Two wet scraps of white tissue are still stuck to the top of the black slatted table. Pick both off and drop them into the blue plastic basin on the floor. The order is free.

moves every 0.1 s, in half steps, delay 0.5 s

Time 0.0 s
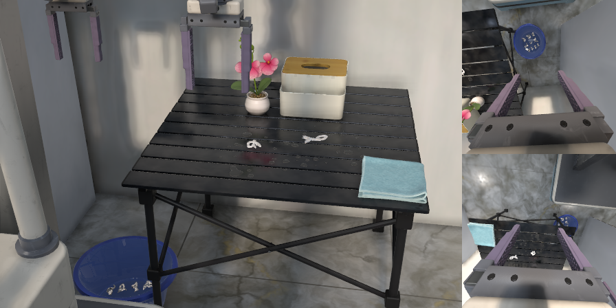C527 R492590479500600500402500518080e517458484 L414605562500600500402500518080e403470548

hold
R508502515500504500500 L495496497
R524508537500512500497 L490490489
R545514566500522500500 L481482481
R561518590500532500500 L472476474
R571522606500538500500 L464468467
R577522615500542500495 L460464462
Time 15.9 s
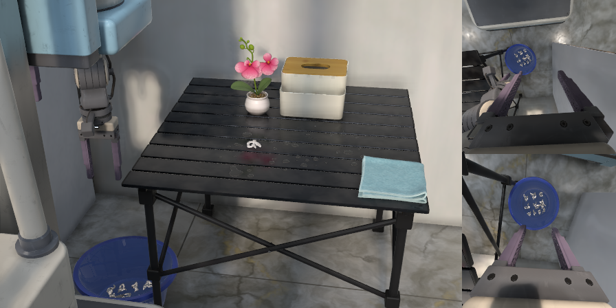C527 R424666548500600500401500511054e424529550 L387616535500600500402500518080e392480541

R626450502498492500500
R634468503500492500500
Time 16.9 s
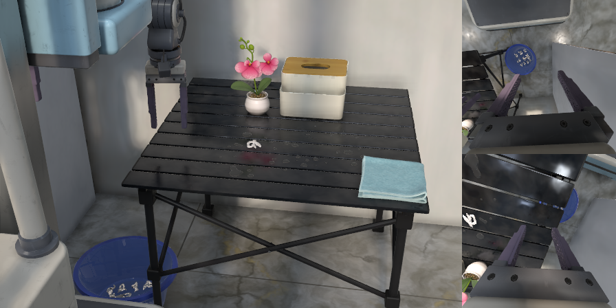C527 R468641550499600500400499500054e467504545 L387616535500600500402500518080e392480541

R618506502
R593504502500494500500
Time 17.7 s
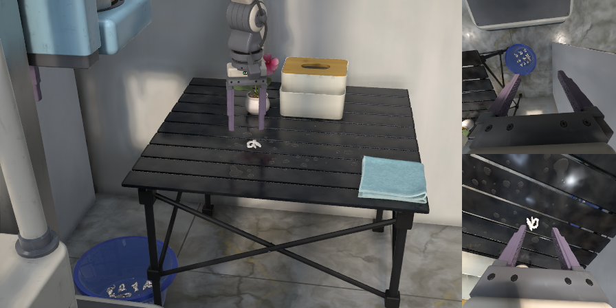C527 R506643551499600500400499493054e491509533 L387616535500600500402500518080e392480541

R504536501
R506548501
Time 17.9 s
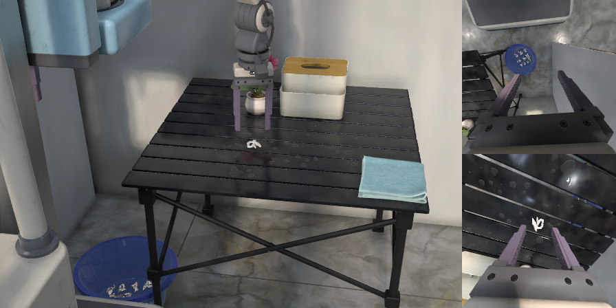C527 R509643551499600500400499493054e493510532 L387616535500600500402500518080e392480541

R506546501
R504540501
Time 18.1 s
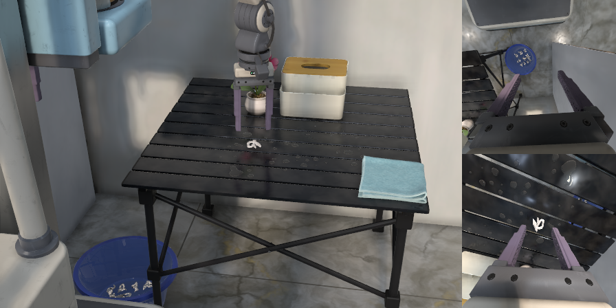C527 R509643551499600500400499493054e493510532 L387616535500600500402500518080e392480541

R502534500
R500522500
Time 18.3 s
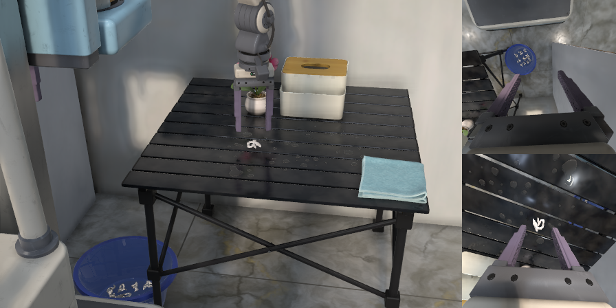C527 R509645551499600500400499493054e494512532 L387616535500600500402500518080e392480541

hold
hold
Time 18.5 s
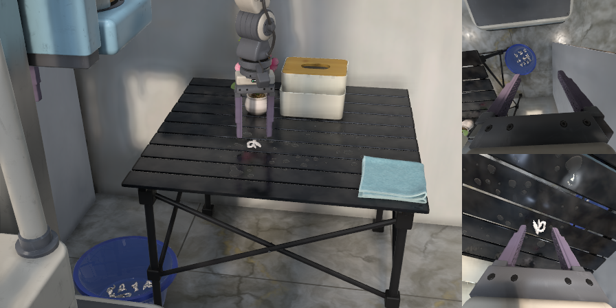C527 R509649551499600500400499493054e494516533 L387616535500600500402500518080e392480541

R500506500500500500460
R500506500500500500460
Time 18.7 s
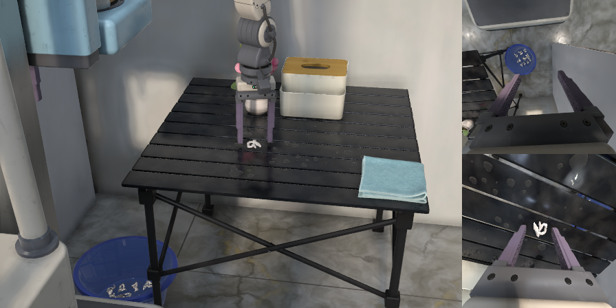C527 R510652551499600500400499493054e495519533 L387616535500600500402500518080e392480541

R500506500500500500460
R496506499500500500491
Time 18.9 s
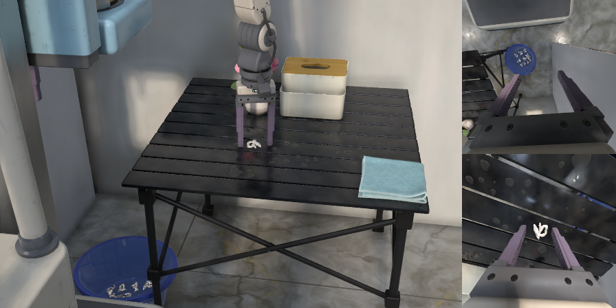C527 R510653551500600500400500493054e495520533 L387616535500600500402500518080e392480541

R498506498500500500495
R498506498500500500495
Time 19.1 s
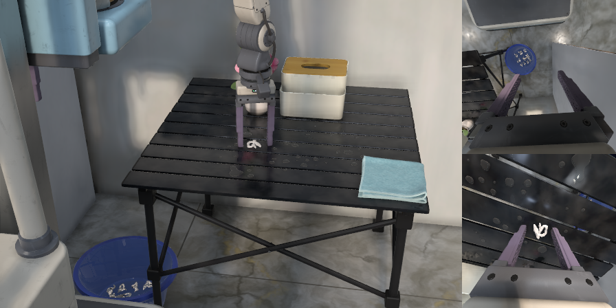C527 R510653551500600500400500493050e494520533 L387616535500600500402500518080e392480541

hold
hold
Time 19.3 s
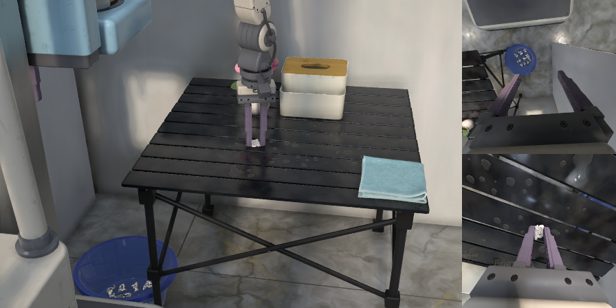C527 R510653552500600500400500493010e494520533 L387616535500600500402500518080e392480541

hold
hold
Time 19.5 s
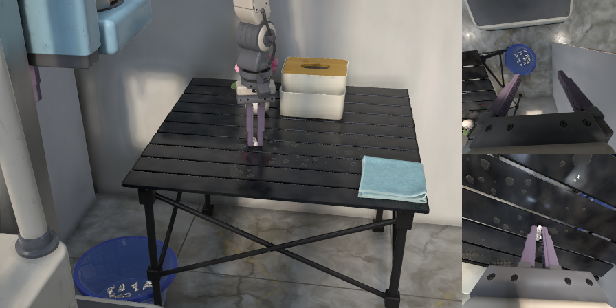C527 R510653552500600500400500493002e494520533 L387616535500600500402500518080e392480541

hold
hold
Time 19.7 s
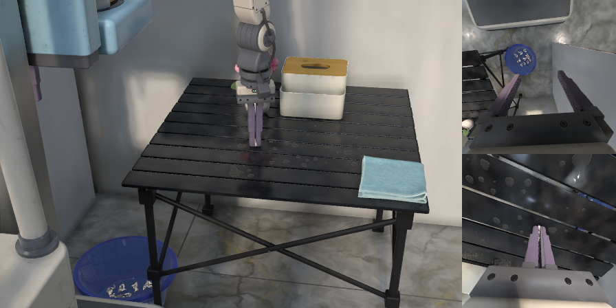C527 R510653552500600500400500493002e494520533 L387616535500600500402500518080e392480541

hold
hold
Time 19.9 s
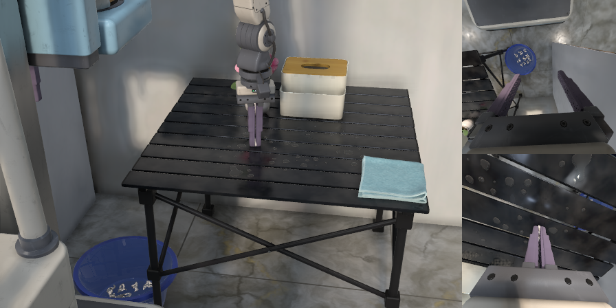C527 R510653552500600500400500493002e494520533 L387616535500600500402500518080e392480541

hold
hold
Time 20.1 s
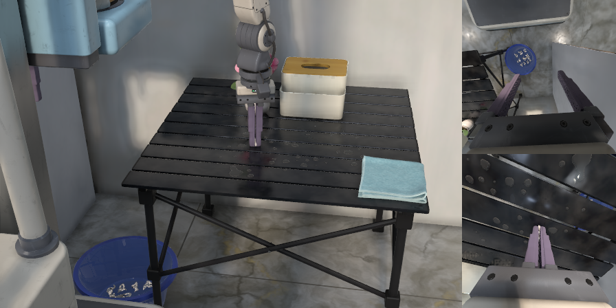C527 R510653552500600500400500493002e494520533 L387616535500600500402500518080e392480541

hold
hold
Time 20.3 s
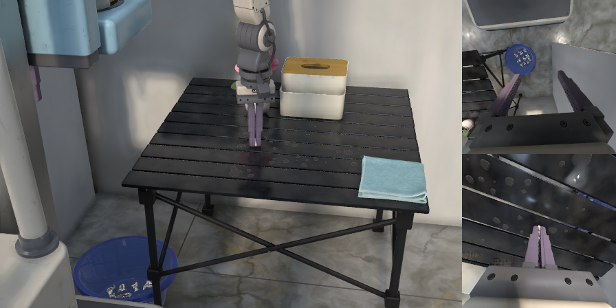C527 R510653552500600500400500493002e494520533 L387616535500600500402500518080e392480541

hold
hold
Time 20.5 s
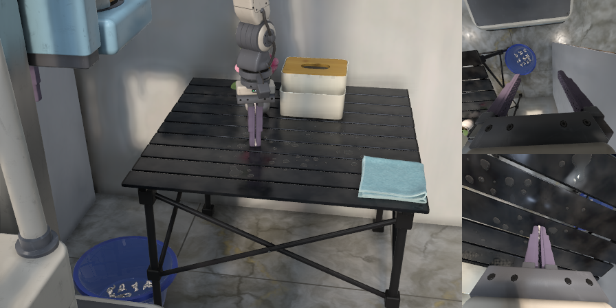C527 R510653552500600500400500493002e494520533 L387616535500600500402500518080e392480541

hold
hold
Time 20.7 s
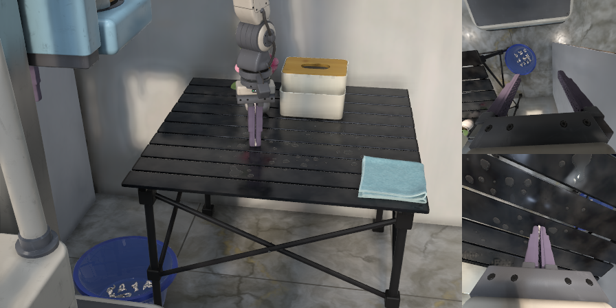C527 R510653552500600500400500493002e494520533 L387616535500600500402500518080e392480541

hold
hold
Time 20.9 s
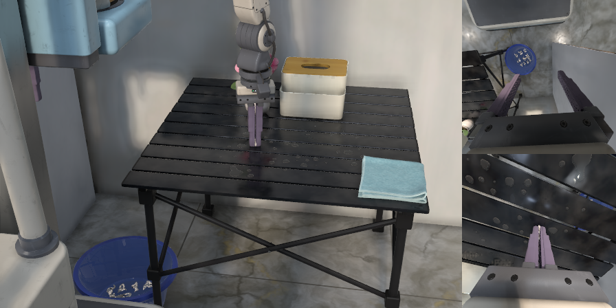C527 R510653552500600500400500493002e494520533 L387616535500600500402500518080e392480541

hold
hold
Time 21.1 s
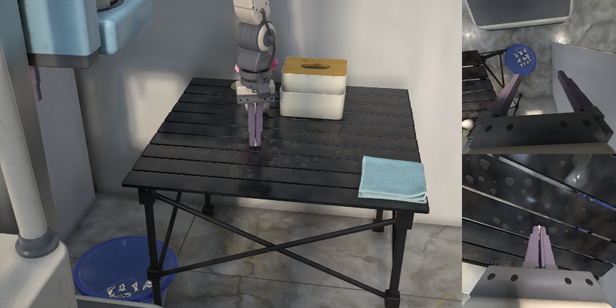C527 R510653552500600500400500493002e494520533 L387616535500600500402500518080e392480541

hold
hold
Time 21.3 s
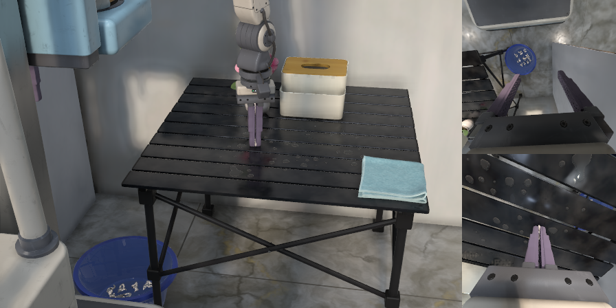C527 R510653552500600500400500493002e494520533 L387616535500600500402500518080e392480541

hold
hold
